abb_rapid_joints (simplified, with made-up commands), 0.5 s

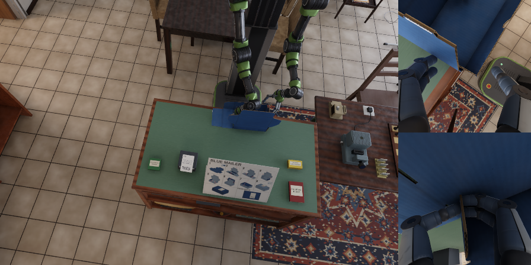R joints -26 24 40 -33 -85 -23, 551 -88 3, 32 -5 -95, 42 90 9, 0, tips 0 -12 123, 12 2 127, -12 1 128. L joints 6 -5 88 39 -107 11, 423 124 81, 32 -45 -83, -89 -46 -9, 98, tips 0 59 145, 12 -56 147, -12 -57 146. Torso joints 789. Base. Camera 1498 -374 1797, -43 1 -90, -9 99 5
T_ROB_R: MoveAbsJ [-25.7,24.2,39.5,-33.2,-85.3,-22.7], v10, fine, tool0;
T_ROB_R: g_MoveTo 0.0;
T_ROB_R: Set_thumb [0.0,-11.7,123.4];
T_ROB_R: Set_index [11.5,1.6,126.6];
T_ROB_R: Set_middle [-11.5,1.0,128.1];
T_ROB_L: MoveAbsJ [6.0,-5.1,87.8,39.0,-107.5,11.3], v10, fine, tool0;
T_ROB_L: g_MoveTo 98.0;
T_ROB_L: Set_thumb [0.0,58.6,145.5];
T_ROB_L: Set_index [11.5,-55.7,147.2];
T_ROB_L: Set_middle [-11.5,-57.3,146.2];
Set_torso [789.2];
Set_base [0.0,0.0,0.0];

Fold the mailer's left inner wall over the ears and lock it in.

T_ROB_R: MoveAbsJ [-25.8,26.3,33.6,-33.6,-82.4,-20.8], v50, fine, tool0;
T_ROB_R: g_MoveTo 0.1;
T_ROB_R: Set_thumb [0.0,1.5,118.1];
T_ROB_R: Set_index [11.5,-10.3,121.7];
T_ROB_R: Set_middle [-11.5,-10.6,121.5];
T_ROB_L: MoveAbsJ [4.8,-5.8,88.7,35.2,-106.8,5.7], v40, fine, tool0;
T_ROB_L: g_MoveTo 97.3;
T_ROB_L: Set_thumb [0.0,58.9,145.2];
T_ROB_L: Set_index [11.5,-54.1,147.1];
T_ROB_L: Set_middle [-11.5,-57.0,147.0];
Set_torso [788.0];
